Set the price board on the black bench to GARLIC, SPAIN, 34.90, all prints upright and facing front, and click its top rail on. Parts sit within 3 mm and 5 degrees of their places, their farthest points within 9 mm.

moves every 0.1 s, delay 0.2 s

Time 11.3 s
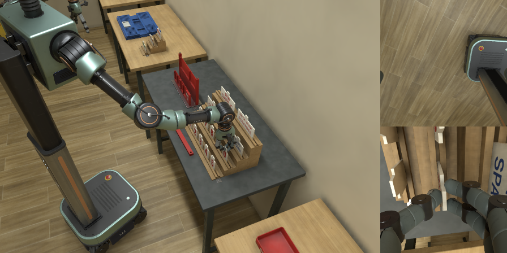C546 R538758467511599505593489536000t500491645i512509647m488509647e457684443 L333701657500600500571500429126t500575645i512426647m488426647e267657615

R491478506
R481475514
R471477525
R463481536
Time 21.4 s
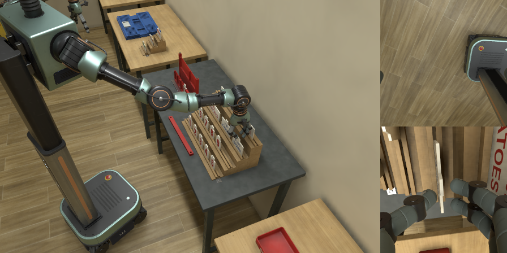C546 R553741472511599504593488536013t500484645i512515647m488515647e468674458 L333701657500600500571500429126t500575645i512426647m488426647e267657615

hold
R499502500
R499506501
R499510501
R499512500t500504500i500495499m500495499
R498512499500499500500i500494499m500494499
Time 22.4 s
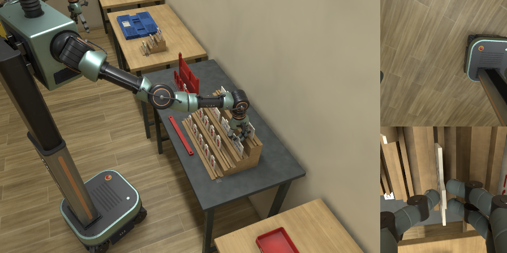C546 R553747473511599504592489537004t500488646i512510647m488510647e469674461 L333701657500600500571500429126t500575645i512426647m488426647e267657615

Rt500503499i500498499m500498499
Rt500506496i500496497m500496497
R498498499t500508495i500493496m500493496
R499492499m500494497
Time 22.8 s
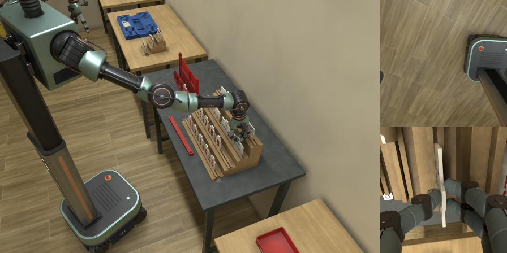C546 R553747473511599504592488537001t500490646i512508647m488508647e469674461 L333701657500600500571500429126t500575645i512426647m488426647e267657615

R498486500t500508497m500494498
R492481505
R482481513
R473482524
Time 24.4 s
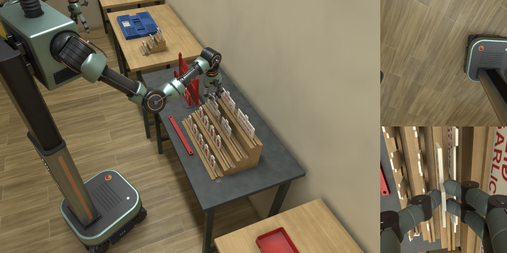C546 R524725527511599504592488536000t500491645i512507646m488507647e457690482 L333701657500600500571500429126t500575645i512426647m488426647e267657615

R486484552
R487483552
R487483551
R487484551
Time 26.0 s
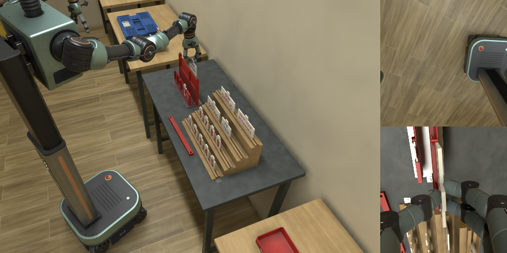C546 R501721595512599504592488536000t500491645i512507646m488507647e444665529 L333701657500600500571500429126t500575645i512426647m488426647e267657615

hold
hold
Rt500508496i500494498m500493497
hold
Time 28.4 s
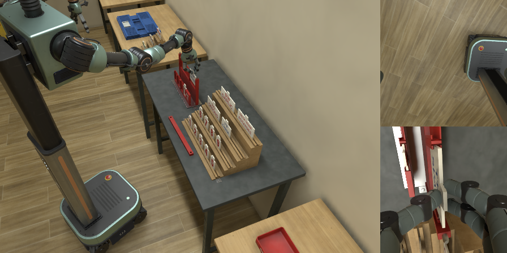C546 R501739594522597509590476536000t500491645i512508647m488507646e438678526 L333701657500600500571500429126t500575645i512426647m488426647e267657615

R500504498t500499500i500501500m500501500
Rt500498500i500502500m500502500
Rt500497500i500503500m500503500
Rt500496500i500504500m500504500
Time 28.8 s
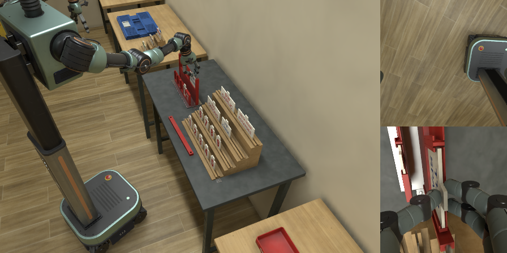C546 R501742594524597510590474536003t500489645i512509647m488509647e438678525 L333701657500600500571500429126t500575645i512426647m488426647e267657615

Rt500495500i500505500m500505500
Rt500497500
Rm500503500
hold
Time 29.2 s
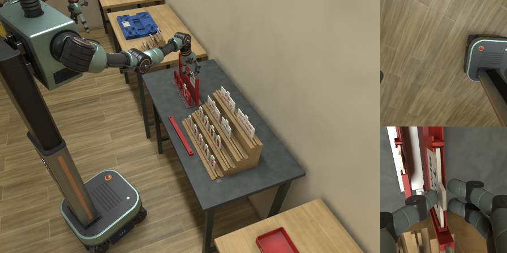C546 R501742594524597510590474536012t500484645i512514647m488513647e438678525 L333701657500600500571500429126t500575645i512426647m488426647e267657615

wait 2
R499492497
R498485496
R499478491
R501475482500500501500
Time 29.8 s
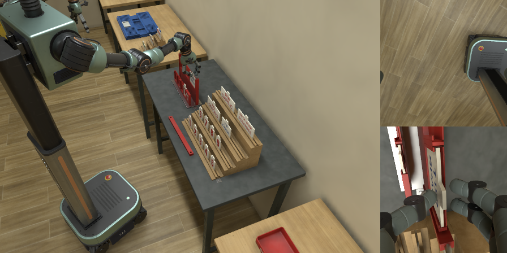C546 R501740594524597510590474536013t500484645i512515647m488515647e437679525 L333701657500600500571500429126t500575645i512426647m488426647e267657615

R504480465
R507487451500501502500
R508496444499501503500
R509500443
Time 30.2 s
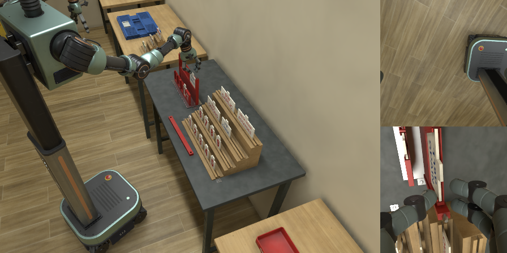C546 R501732585523597510590475536013t500484645i512515647m488515647e436689517 L333701658500600500571500429126t500575645i512426647m488426647e267657615

R508505443499500502500
R507508444499500502500
R507510445499500502500
R507512444499500502500
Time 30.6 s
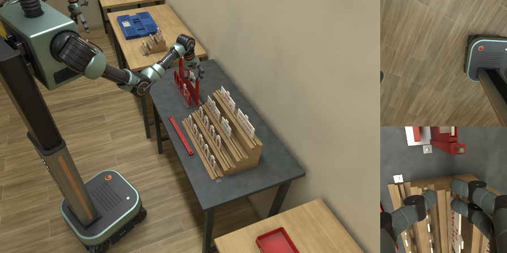C546 R505733561520598509591478536013t500484645i512515647m488515647e438699500 L333701657500600500571500429126t500575645i512426647m488426647e267657615

R508513445499500502500
R508515446499500503500
R508516445
R507516446499500502500
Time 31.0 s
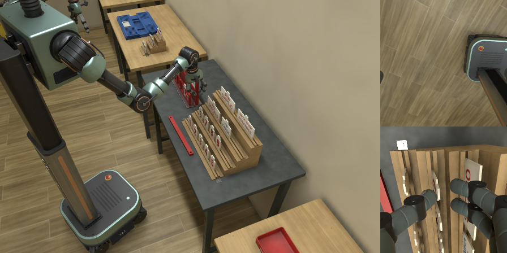C546 R508738539518598508591481536013t500484645i512515647m488515647e442703479 L333701657500600500571500429126t500575645i512426647m488426647e267657615

R507517446
R507518446499501502500
R507518448
R508518448500500502500
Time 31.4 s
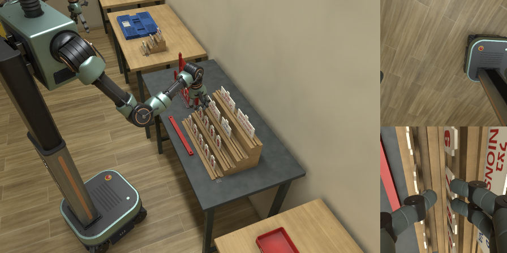C546 R511746516515599506592484536013t500484645i512515647m488515647e445701457 L333701657500600500571500429126t500575645i512426647m488426647e267657615

R508518448
R508519447499500501500
R508519451499500501500
R508519455
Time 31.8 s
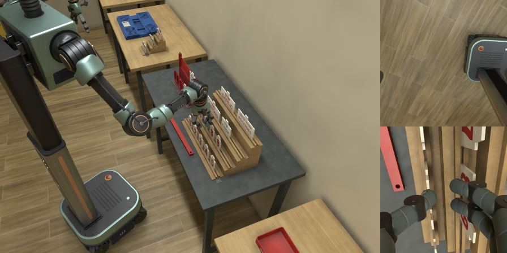C546 R514753495513599506592486536013t500484645i512515647m488515647e446693438 L333701657500600500571500429126t500575645i512426647m488426647e267657615

R506516468500500501500
R503512480
R500507492
hold
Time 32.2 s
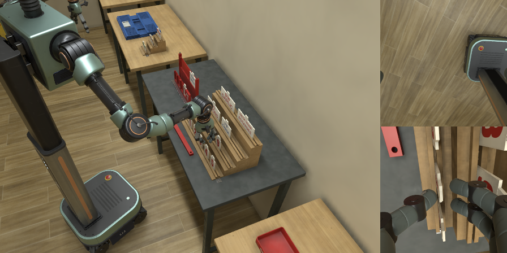C546 R517761479511599505592488536013t500484645i512515647m488515647e446688431 L333701657500600500571500429126t500575645i512426647m488426647e267657615

hold
hold
hold
R500499499
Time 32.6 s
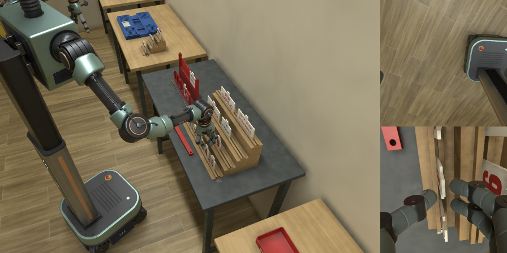C546 R517762478511599505592488536013t500484645i512515647m488515647e446689431 L333701657500600500571500429126t500575645i512426647m488426647e267657615

R500502500
R501507502499501500500
R500511502t500505500i500494500m500495500
R499512502
R499510500t500505500i500494500m500495500
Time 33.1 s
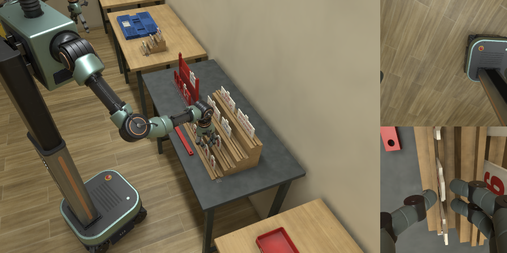C546 R518765479511599504593488536012t500485645i512514647m488514647e445691434 L333701657500600500571500429126t500575645i512426647m488426647e267657615

R499505499t500505500i500494500m500495500
Rt500505500i500495500m500495500
Rt500499500i500499499m500494500
Rt500503498i500496498m500498498
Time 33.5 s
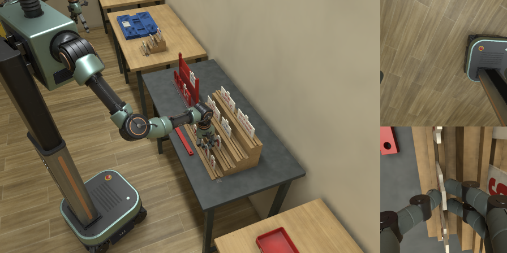C546 R517768479511599504593488536001t500490646i512508648m488509647e445692435 L333701657500600500571500429126t500575645i512426647m488426647e267657615

Rt500507496i500494497m500496497
R500496499t500511495i500493497m500496497
R500489499t500509496m500495498
R502481504i500493497
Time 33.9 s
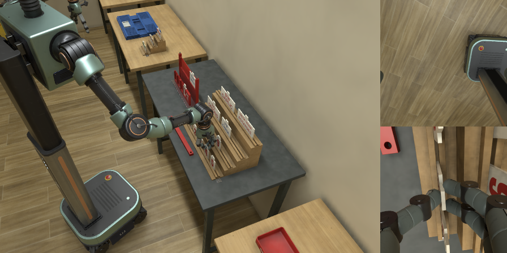C546 R517767479511599504593488536000t500491645i512507647m488508646e445692435 L333701657500600500571500429126t500575645i512426647m488426647e267657615

R504474513m500494498
R505472527500500501500
R502472541499500502500
R496474549499500502500
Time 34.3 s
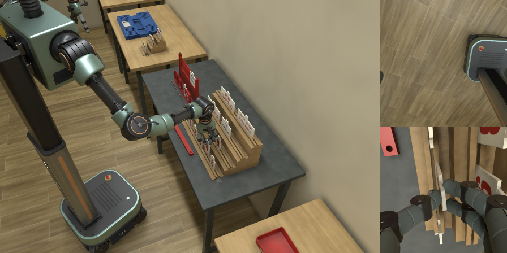C546 R519758484511599504593488536000t500491645i512507647m488508646e447691437 L333701657500600500571500429126t500575645i512426647m488426647e267657615

R490476553499500502500
R484479552
R479480552500500502500
R476483550
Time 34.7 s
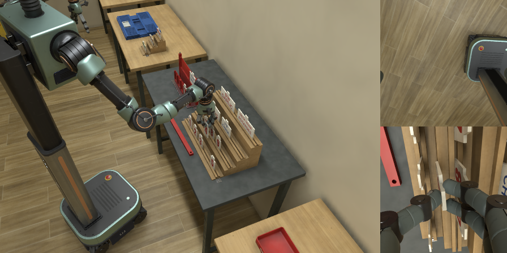C546 R516749506508600503593492536000t500491645i512507647m488508646e449697455 L333701657500600500571500429126t500575645i512426647m488426647e267657615

R475485551500500501500
R473489551
R473491550
R471493551
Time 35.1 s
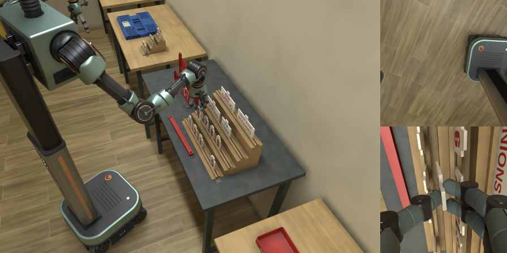C546 R506743527507600502593493536000t500491645i512507647m488508646e444702474 L333701657500600500571500429126t500575645i512426647m488426647e267657615

R471495550
R472497550
R475498548
R480499541
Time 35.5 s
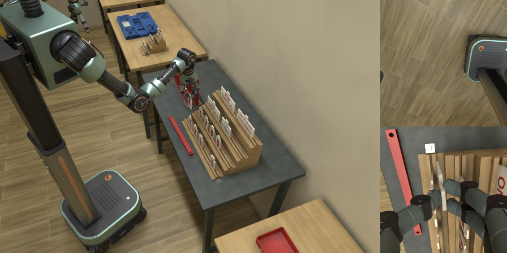C546 R494741549506600502593493536000t500491645i512507647m488508646e435703494 L333701657500600500571500429126t500575645i512426647m488426647e267657615

R487500529
R494500515
R498499504501500499500
hold
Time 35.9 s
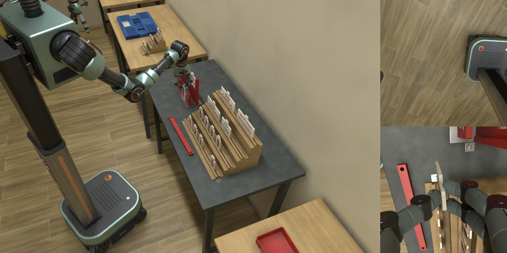C546 R488741562507600502593493536000t500491645i512507647m488508646e430701505 L333701658500600500571500429126t500575645i512426647m488426647e267657615

hold
R500499499
B502504500
B507515501
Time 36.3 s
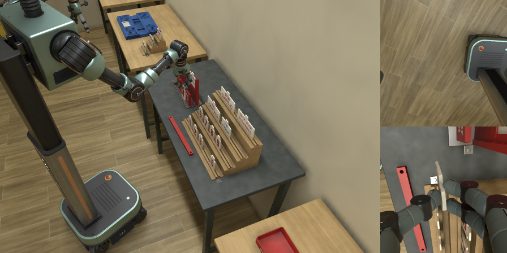C546 R488741562507600503593492536000t500491645i512507647m488508646e430701505 L333701657500600500571500429126t500575645i512426647m488426647e267657615

B515529501
B521542501
B524548501
B523547502
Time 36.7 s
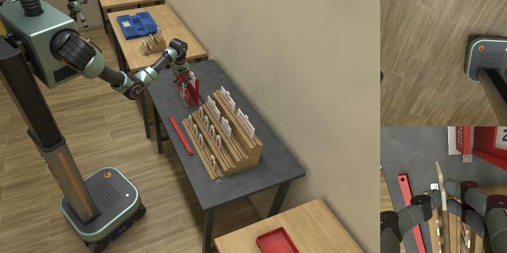C546 R485741572507600504593492536000t500491645i512507647m488508646e426701516 L330700666500600501571501430126t500575645i512426647m488426647e264658626

B520540502
R500498494500500500500 B512526501
hold
hold
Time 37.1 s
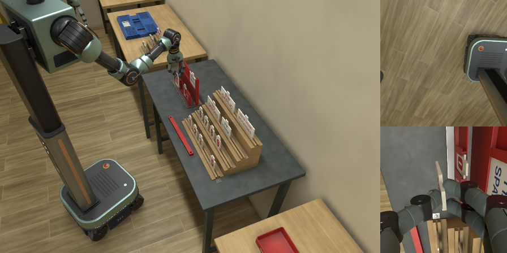C546 R477741595507600502593492537000t500491645i512507647m488508646e420701534 L322702688500600499572499430126t500575645i512426647m488426647e256657643

hold
hold
hold
hold
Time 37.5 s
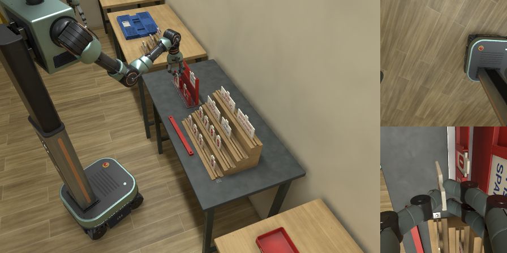C546 R478741590507600503593492536000t500491645i512507647m488508646e420701534 L323700683500600500571500430126t500575645i512426647m488426647e257657643

hold
hold
hold
hold
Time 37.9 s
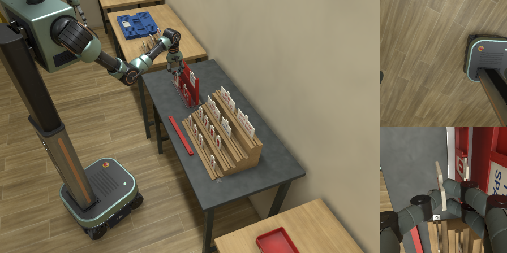C546 R477741593507600502593492536000t500491645i512507647m488508646e420701535 L322701687500600499571499430126t500575645i512426647m488426647e256657643

R500499499
R499499505
R500499512
R501500522501500499500
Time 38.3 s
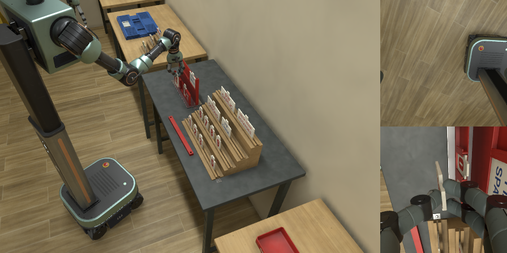C546 R478741593507600503593493536000t500491645i512507647m488508646e420700535 L322701685500600500571500430126t500575645i512426647m488426647e257657643

R502501531501500498500
R501504539501500498500
R502505542501500498500
R501503541501500498500
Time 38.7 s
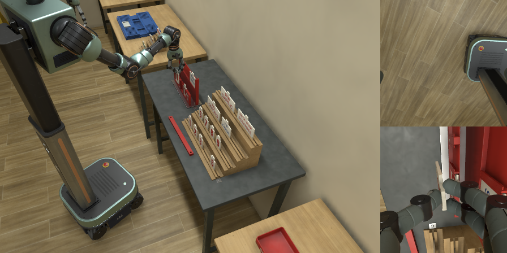C546 R478742605509600503593491536000t500491645i512507647m488508646e421694544 L322701686500600500571500430126t500575645i512426647m488426647e256657643

R501501537502500498500
R501503523
R501505511
R500504502
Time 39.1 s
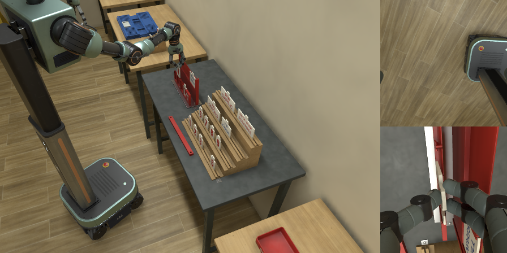C546 R479744621511599504593488536000t500491645i512507647m488508646e425682554 L322701686500600500571500430126t500575645i512426647m488426647e256657643

hold
hold
hold
hold
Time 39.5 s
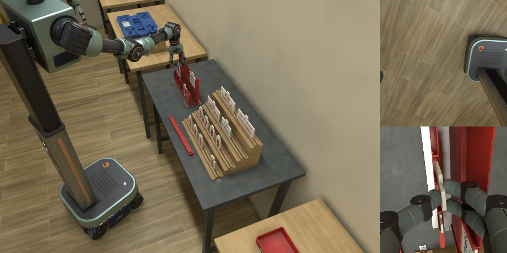C546 R479745622511599505592488536000t500491645i512507647m488508646e425680555 L322701686500600500571500430126t500575645i512426647m488426647e256657643

hold
hold
R500499498
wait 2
R499501499500502500500
R499505500500503500500
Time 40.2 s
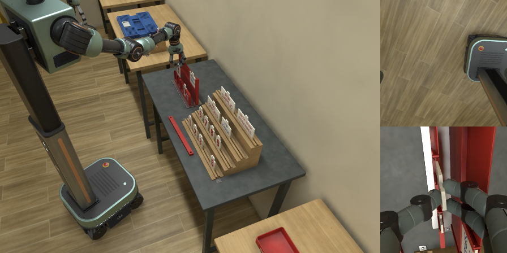C546 R479745622511599505592488536000t500491645i512507647m488508646e425680555 L322701686500600500571500430126t500575645i512426647m488426647e256657643

R499507499
R499509498
R500510498502500496500
R499512498503500492500
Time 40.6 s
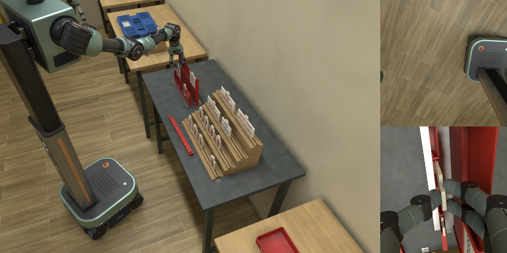C546 R479747622511599504593488534000t500491645i512507647m488508646e426679555 L322701686500600500571500430126t500575645i512426647m488426647e256657643

R497516497505500488500
R497518497506500485500
R497521497505500488500
R499522498503500493500
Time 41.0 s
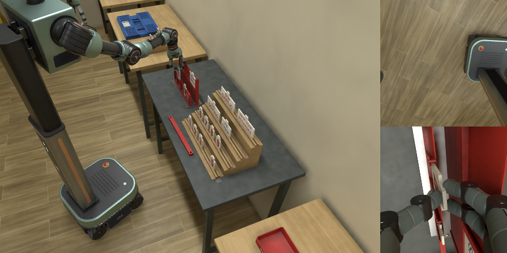C546 R479754622523597509591475533000t500491645i512507647m488508647e418689551 L322701686500600500571500430126t500575645i512426647m488426647e256657643

R500520499t500507497m500493497
R501516498t500505498i500495498m500495498
R501509498t500502499i500498499m500498499
Rt500499500i500501500m500501500
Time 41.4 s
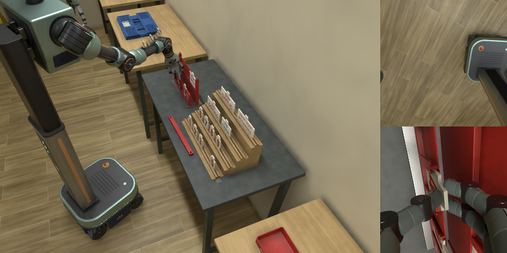C546 R478762622532594512589466532000t500491645i512507647m488508647e416691550 L322701686500600500571500430126t500575645i512426647m488426647e257657643

Rt500498500i500502500m500502500
Rt500497500i500503500m500504500
Rt500496500i500504500m500504500
Rt500495501i500506500m500505500
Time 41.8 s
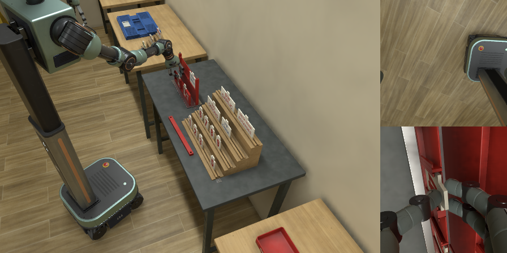C546 R478764622532594512589466532003t500489645i512509647m488510647e416691550 L322701686500600500571500430126t500575645i512426647m488426647e256657643

Rm500503500
Rt500498500i500503499
hold
hold
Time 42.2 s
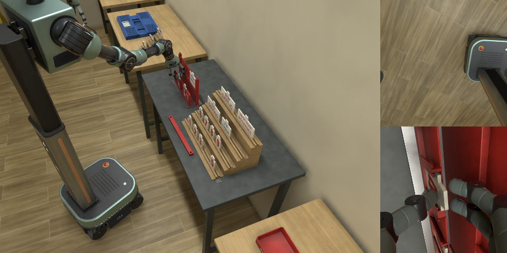C546 R479764622532594512589466532013t500484646i512515647m488515647e416691550 L322701686500600500571500430126t500575645i512426647m488426647e256657643

hold
R500499499
hold
hold
R499492498
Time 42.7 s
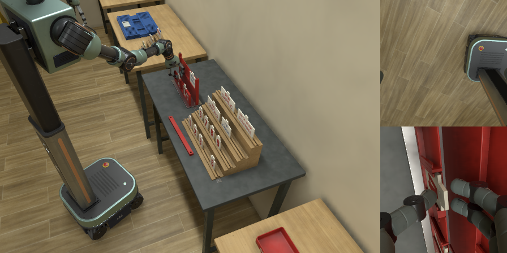C546 R479764622532594512589466532014t500484645i512515646m488515647e416691551 L322701686500600500571500430126t500575645i512426647m488426647e256657643

R499484496
R500480488
R502481478500500501500
R506485462
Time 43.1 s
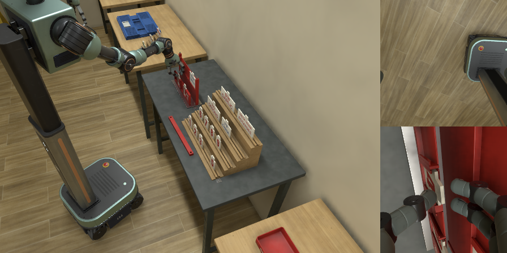C546 R479759621532594512589466532014t500484645i512515646m488515647e414693549 L322701686500600500571500430126t500575645i512426647m488426647e256657643

R510488450499500502500
R513492444499500503500
R516492444499500503500
R516494444498500503500
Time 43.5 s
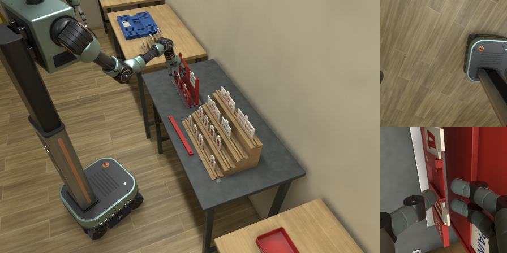C546 R482754603529595512589469532014t500484645i512515646m488515647e412703536 L322701686500600500571500430126t500575645i512426647m488426647e257657643

R517495444498500503500
R517496446
R519495444499500502500
R519496446499499503500
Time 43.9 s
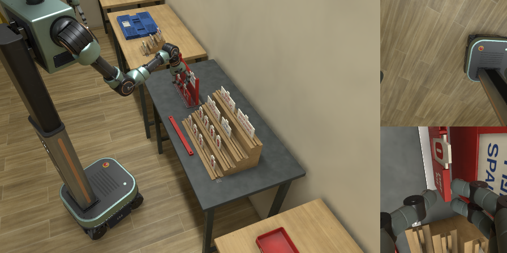C546 R489752580526596510590472533014t500484645i512515646m488515647e418708518 L322701686500600500571500430126t500575645i512426647m488426647e257657643

R520496445499499503500
R521497445499500503500
R521496445499500503500
R522496446499500502500
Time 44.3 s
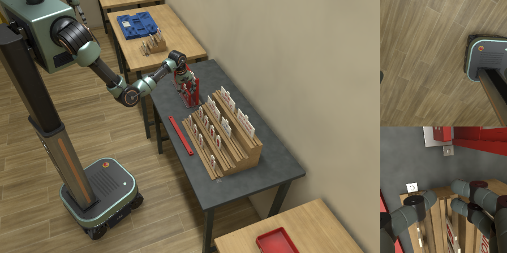C546 R497751558522597509591476534014t500484645i512515646m488515647e427707498 L322701686500600500571500430126t500575645i512426647m488426647e257657643

R522496447499500502500
R522497447499500502500
R523497446499500502500
R524498447499500502500
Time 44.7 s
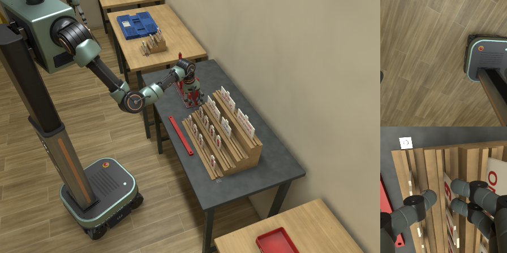C546 R506749536519598508592480534014t500484645i512515646m488515647e436698478 L322701686500600500571500430126t500575645i512426647m488426647e257657643

R525498448499500502500
R525498448499499502500
R524498449499499502500
R525498449499500502500
